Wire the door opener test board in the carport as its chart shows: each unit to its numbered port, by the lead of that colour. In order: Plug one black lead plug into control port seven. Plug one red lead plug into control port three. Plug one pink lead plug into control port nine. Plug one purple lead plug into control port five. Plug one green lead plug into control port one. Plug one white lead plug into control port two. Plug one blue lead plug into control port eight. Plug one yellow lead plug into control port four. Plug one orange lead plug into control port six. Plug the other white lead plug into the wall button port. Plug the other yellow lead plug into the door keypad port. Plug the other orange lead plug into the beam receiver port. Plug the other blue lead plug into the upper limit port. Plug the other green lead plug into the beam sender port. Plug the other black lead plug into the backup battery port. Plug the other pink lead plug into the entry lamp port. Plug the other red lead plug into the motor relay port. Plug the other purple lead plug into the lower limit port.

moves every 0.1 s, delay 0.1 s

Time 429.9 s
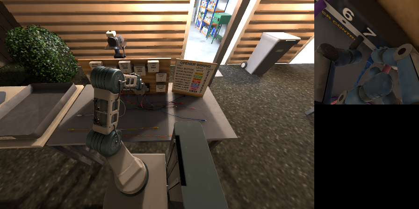C548 R469652435500579562600500500024t500476656i524500658m500519656r524500599e455557340 E410548

R502474475498503500500t500503503m500500501
R505475465495510500500m500501501
R510480459492517501500
R512487458489522502500t500501500
R514493459488524502500
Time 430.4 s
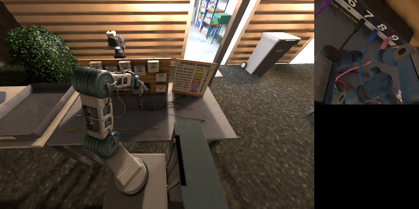C548 R471641420507582556599501487022t500479658i524500658m500520657r524500599e450550325 E410548

R514497460488525503500
R514499460489525504500
R515502460489525505500
R516504460489525506500
R516505460490525507500
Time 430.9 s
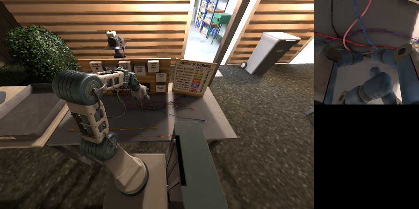C548 R479640398521592532583501445021t500480657i524500658m500520657r524500599e445547316 E410548

R516506459491525508500
R516506459492525509500
R517506460493524510500
R517506459493524510500
R517507459494524510500
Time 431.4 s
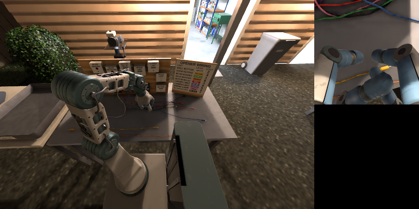C548 R487643375515598510551501414021t500480657i524500658m500520657r524500599e447546312 E410548

R516510460495524511500
R515514462497522511500
R511521470498517508500
R506528480498512505500
R502530489499507503500
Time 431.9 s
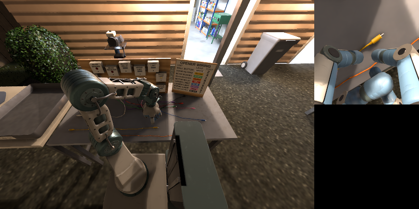C548 R494650355498600500512501401021t500480657i524500658m500520657r524500599e453546312 E410548

R501528495
R500522498
R499516499500500500500
R499508500
hold
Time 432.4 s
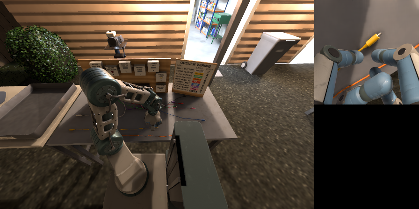C548 R495664352495600499506500400021t500480657i524500658m500520657r524500599e460548318 E410548

hold
hold
Rt500505500i507500499m500496500
Ri506500499
Ri507500499
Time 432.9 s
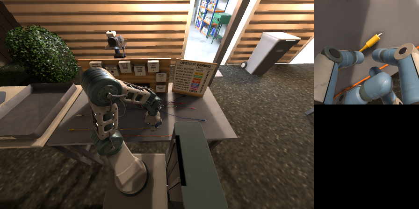C548 R495664352495600500506500400017t500482657i527500657m500518657r524500599e460548318 E410548

Rt500501500i509500500
Ri510500501
Ri511500501
hold
hold
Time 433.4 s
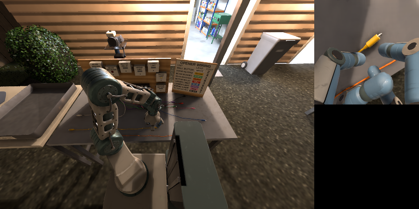C548 R495664352495600500506500400013t500484657i540500657m500516657r524500599e460548318 E410548

hold
R502505503500501500500
R503510506500502500500
R504514507500503500500
R504514507
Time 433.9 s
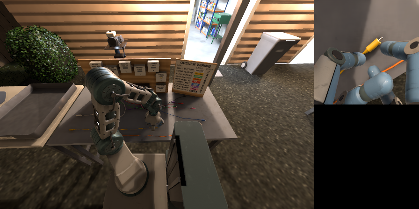C548 R496667353495600500504500400013t500484657i543500658m500516657r524500599e462549320 E410548

R503511504
R501508502500501500500
R500505500
R501504500
hold
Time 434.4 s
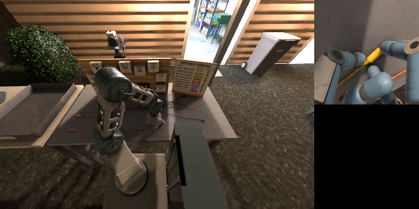C548 R497672355495600499502500400013t500484657i543500658m500516657r524500599e467551324 E410548

hold
hold
Ri499500500
hold
hold
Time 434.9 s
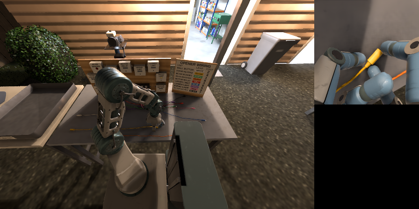C548 R497672355495600500502500400013t500484657i543500658m500516657r524500599e467551324 E410548

Ri498500499
hold
Rt500504500i499500500m500495499
Ri501500500m500495498
Rt500505499i502500501m500495498
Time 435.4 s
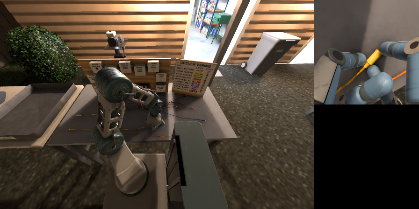C548 R497672355495600500502500400008t500486658i542500657m500514657r524500599e467551324 E410548

Rt500507498i503500501m500495498
Rt500507497m500495498
hold
Rm500494497
Ri499500500
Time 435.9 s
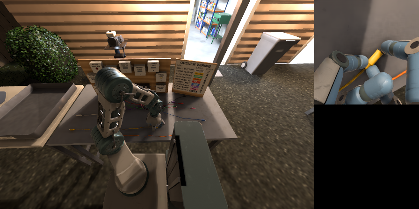C548 R497672355495600500502500400003t500491657i545500658m500513657r524500599e467551324 E410548

hold
Rt500504498
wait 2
R500496500i498500499
R500492500
R500488500
R500485500
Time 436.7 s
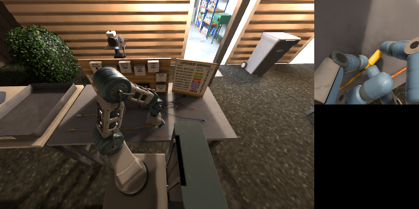C548 R497670355495600500502500400003t500491657i543500657m500512656r524500599e466551324 E410548

R500486500i501500500
R500490500
R501495500
hold
R500500500
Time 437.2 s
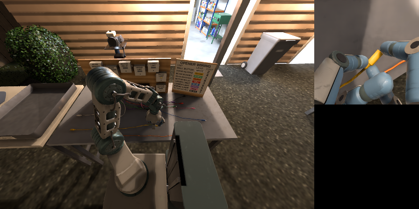C548 R497665355495600500502500400003t500491657i543500657m500512656r524500599e463549321 E410548

hold
Ri492500501
hold
Ri491500500
Ri490500499
Ri488500498
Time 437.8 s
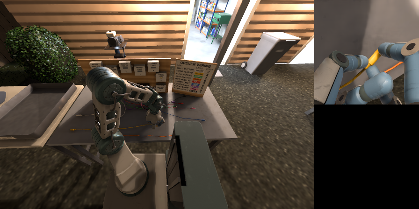C548 R497665355495600500502500400003t500491657i539500659m500512656r524500599e463549321 E410548

Ri488500498
Ri491500498
hold
hold
hold
